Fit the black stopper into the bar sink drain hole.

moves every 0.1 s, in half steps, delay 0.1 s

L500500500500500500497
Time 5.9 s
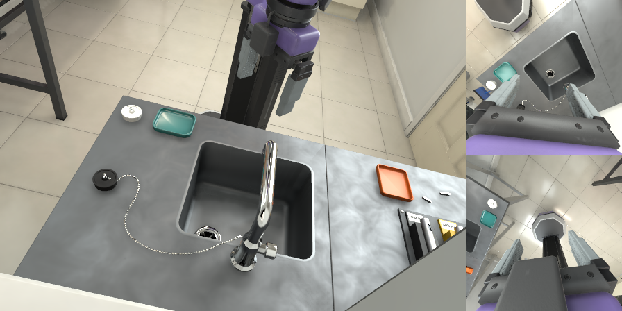C548 R448559446500600500441500581094e443495529 L527585362500600500559500419094e524488435

L481500493501508496500
L454502485502520488495
L421506472501534482500
L400512465502544476495
L387520459502550474500e432554470
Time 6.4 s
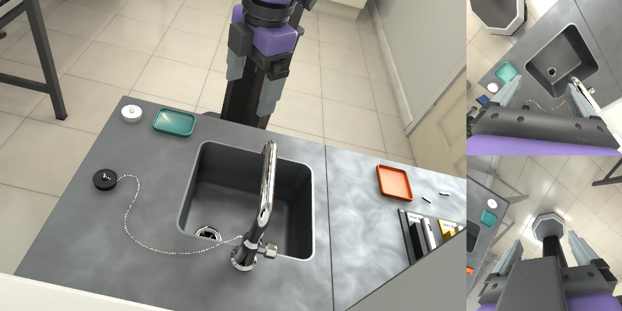C548 R448559446500600500441500581094e443495529 L518585359507600500548497412081e520490434

L379528456502554472495e426566465
L375538455502556472500e427578461
L374546453502558470495
L377556454502560470500
L381564454502560470496
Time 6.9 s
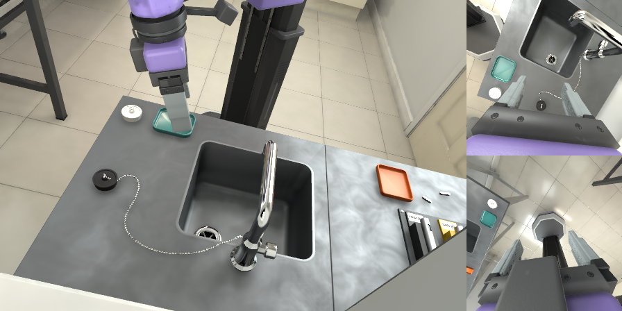C548 R448559446500600500441500581094e443495529 L495591351526596496512493401071e505505426

L391572458502558472500
L403578461500554474497
L420582466500548476500
L437582473499544478500
L459564480500532484500
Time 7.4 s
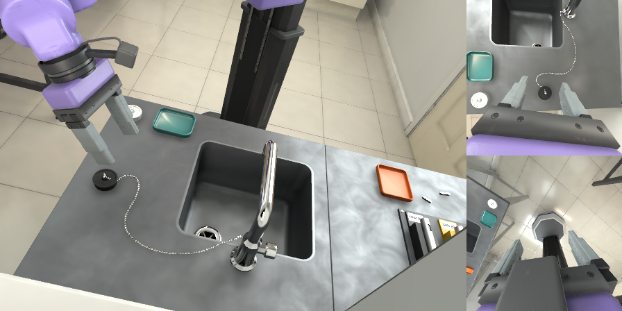C548 R448559446500600500441500581094e443495529 L470608341544588482466498406064e496530414

L479536489499520492500
L493512495
hold
L500498500
hold
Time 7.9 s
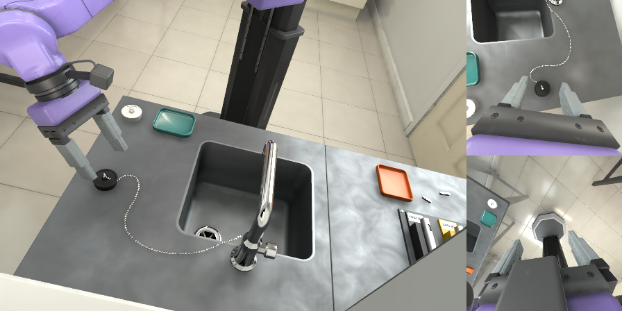C548 R448559446500600500441500581094e443495529 L466615339546586477455500411064e494542411

hold
hold
L500500498
hold
L500500498
hold
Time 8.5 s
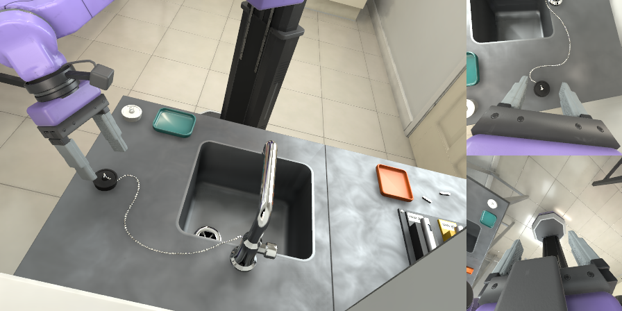C548 R448559446500600500441500581094e443495529 L466615339546586476455500411064e494542411

hold
hold
L500508502500500500497
L500520502
L500532500
L502538500
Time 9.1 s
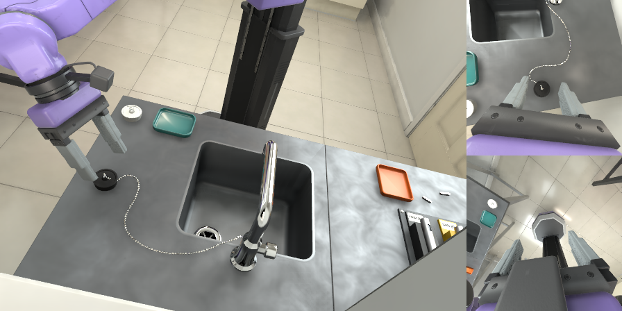C548 R448559446500600500441500581094e443495529 L466616339546586477455500411061e494543411

L502538500
L500536500500500500496
L500528500
L500524500
L500516500
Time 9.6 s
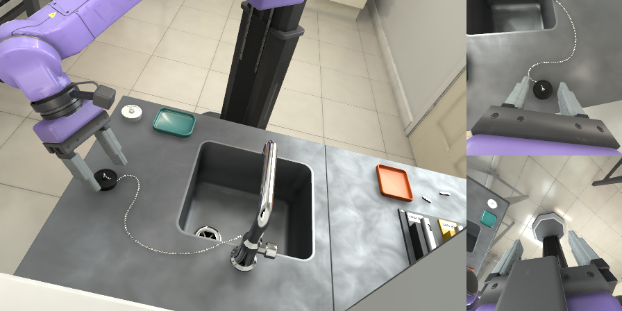C548 R448559446500600500441500581094e443495529 L466623339546585477455500411057e495549409

L500510500
L500504500
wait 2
L500500500500500500496
hold
L500500500500500500474
hold
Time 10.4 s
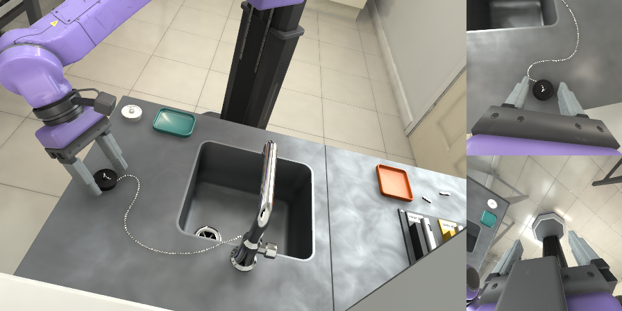C548 R448559446500600500441500581094e443495529 L466626339546585477455500411057e495550409

hold
hold
hold
hold
L502498500
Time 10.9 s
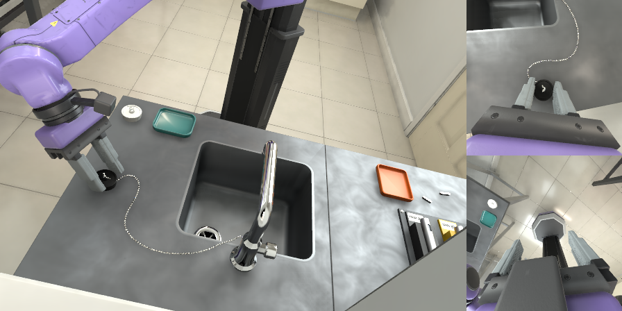C548 R448559446500600500441500581094e443495529 L466626339546585477455500411037e495550409

L502490500500500500492
L502480500500504500500
L508468501500510502500
L514462502500518502500e484436538
L522466501500526500500
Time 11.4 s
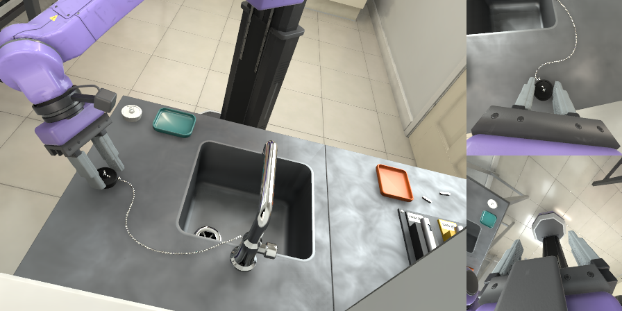C548 R448559445500600500441500581094e443495529 L466624339546586476453500412037e494547410

L530474502500534498500
L534482501500538498500
L538486502500540500500e505426533
L538490504500540500500e515428522
L542492504500540500500e523428511
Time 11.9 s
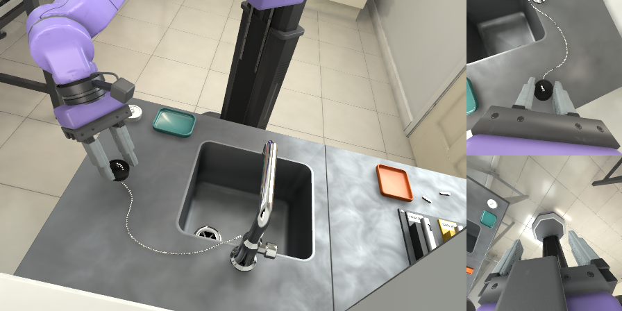C548 R448559446500600500441500581094e443495529 L472618339538586465433500426037e492531420

L540496504500540500500e527436506
L540498504500540500500e530440502
L540500504500540500500e530448502
L540502506500540500500e526454504
L542504504500540500500
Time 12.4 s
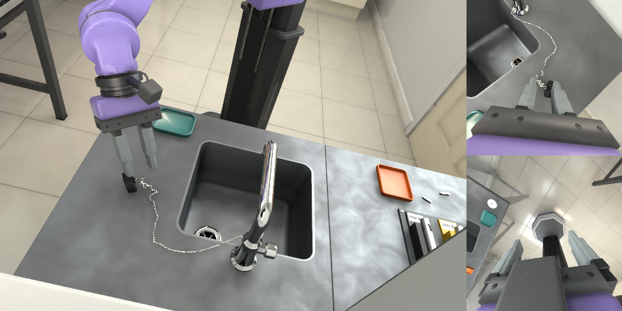C548 R448559445500600500441500581094e443495529 L481618340526586456414500450029e498517422

L534504505500532500500
L520502503500520500500
L506502501
hold
L500500500
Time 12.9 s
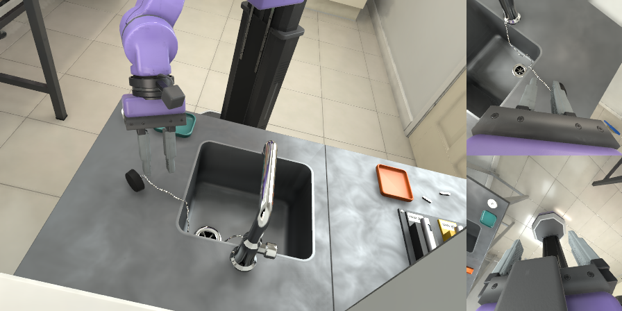C548 R448559446500600500441500581094e442494529 L487618341516586451405500469029e502511422

hold
hold
L500500500
hold
hold
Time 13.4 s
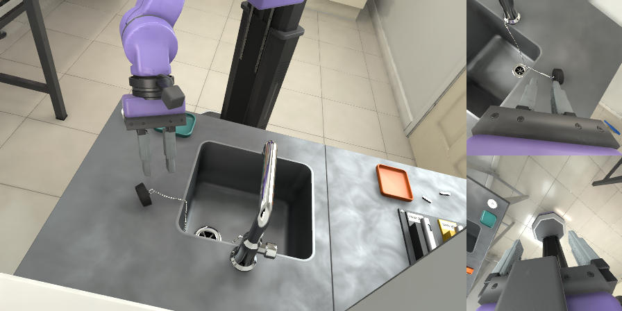C548 R448559446500600500441500581094e442494529 L487618341516586451405500469029e502511422

hold
hold
hold
hold
hold
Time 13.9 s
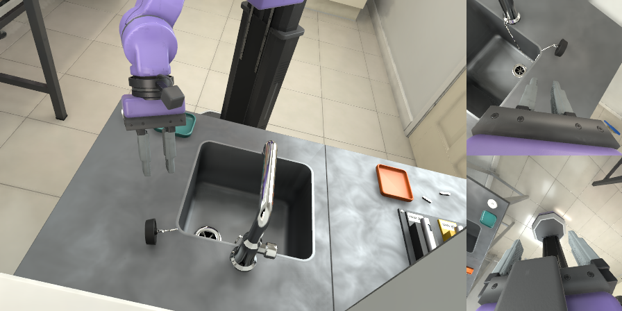C548 R448559446500600500441500581094e442494529 L487618340516586451405500469029e502511422

hold
hold
hold
hold
hold
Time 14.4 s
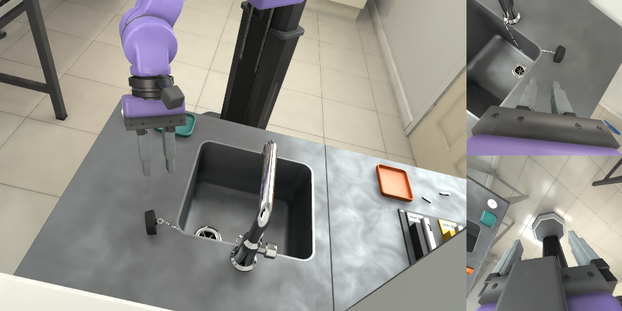C548 R448559446500600500441500581094e442494529 L487618340516586451405500469029e502511422

hold
hold
hold
hold
hold
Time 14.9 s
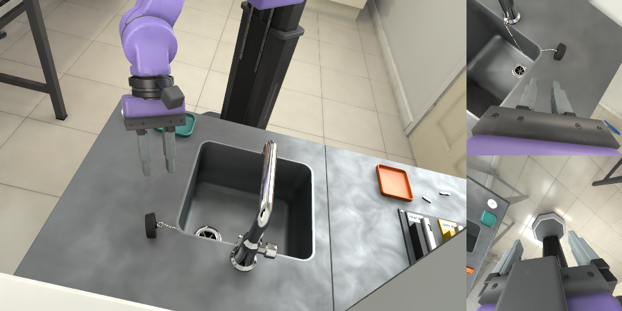C548 R448559446500600500441500581094e442494529 L487618340516586451405500469029e502511422

hold
hold
hold
hold
hold
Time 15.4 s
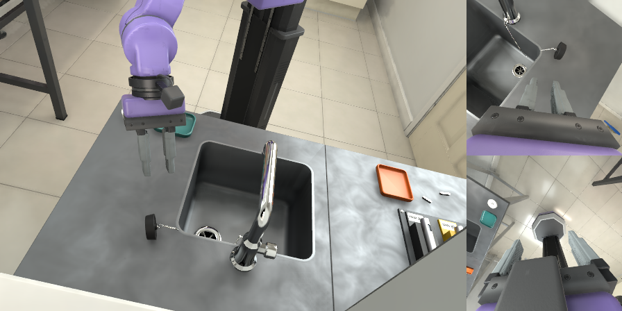C548 R448559446500600500441500581094e442494529 L487618340516586451405500469029e502511422

hold
hold
hold
hold
L501496494504492501509
L502492488508482503519
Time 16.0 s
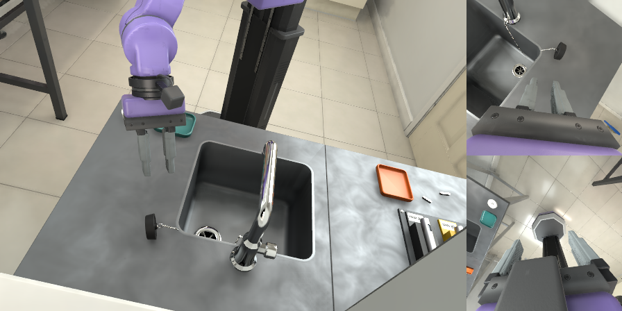C548 R448559446500600500441500581094e442494529 L487618340516586451405500469029e502511422

L505486479515464508500
L507484469521450511509
L510482461528436518500
L511484455529426522506
L511488453528420526500
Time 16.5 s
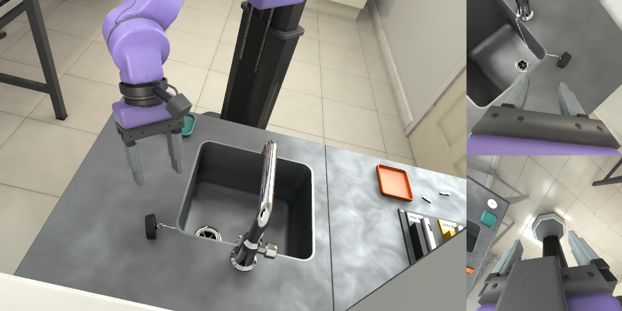C548 R448559446500600500441500581094e442494529 L488616337521591464414499448057e507513412

L509490453526418530500
L509496455521418533500
L506498456517420537500
L506504460511424536500
L504508462507428535500
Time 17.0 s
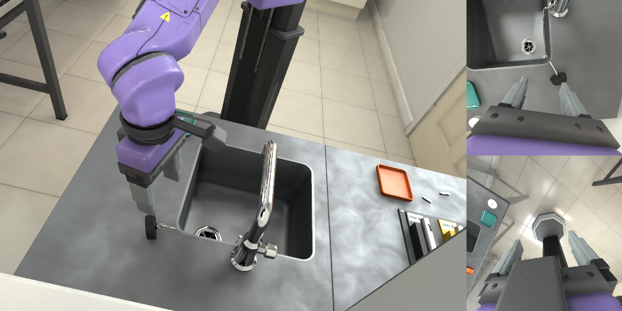C548 R448559445500600500441500581094e442494529 L490614326510599496465500406063e518521395

L503512468504438531500
L502512474500448524500
L501510482499464518500
L500508488498474512500
hold
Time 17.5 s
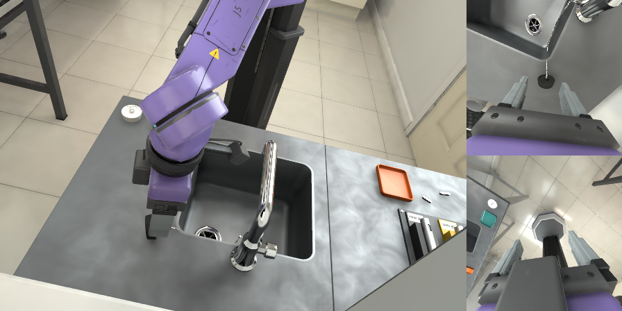C548 R448559445500600500441500581094e442494529 L491616319489599499510500401063e525524389

hold
L500500500
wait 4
L500500502
L499500504
hold
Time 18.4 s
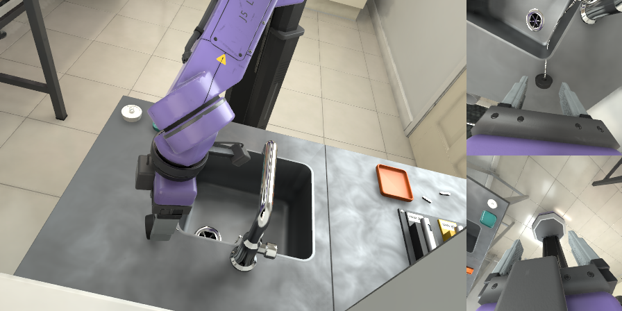C548 R448559445500600500441500581094e442494529 L491617318487599498516500401063e526524389

hold
hold
L500510498
L500524498500500500497
L501536496
L500540498
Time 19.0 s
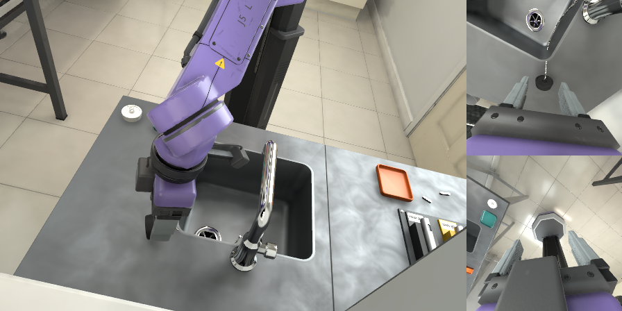C548 R448559446500600500441500581094e442494529 L491619318487599498516500401060e526525388

L500536498
L500530500500500502496
L500520500
L500514500
hold
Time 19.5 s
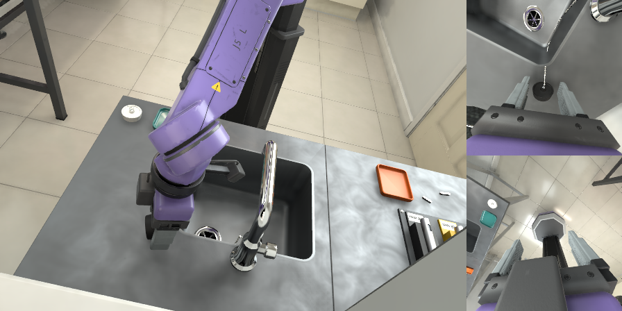C548 R448559446500600500441500581094e442494529 L491626318486599498516500401056e526530387

hold
hold
L500500502500500500497
hold
L500500500500500500480
L500500500
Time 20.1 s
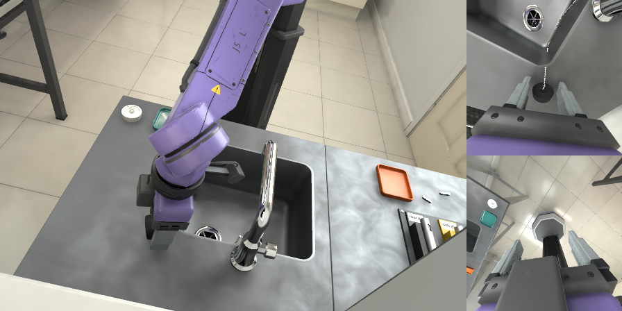C548 R448559446500600500441500581094e442494529 L491627318486599498516500401053e526530387

hold
hold
L500498502500502498500
L500494502501504494496
L501490504502510486500
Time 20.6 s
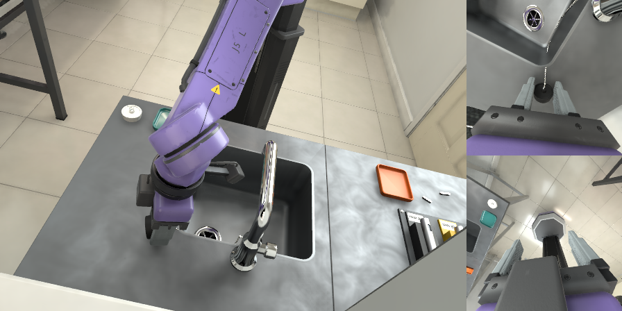C548 R448559445500600500441500581094e442494529 L491627318486599498515500401038e525530386

L503488507501516478500
L502488510502524472500
L502488514501528468500
L502490516501530466500e458516522
L502490516499532465500e455512528
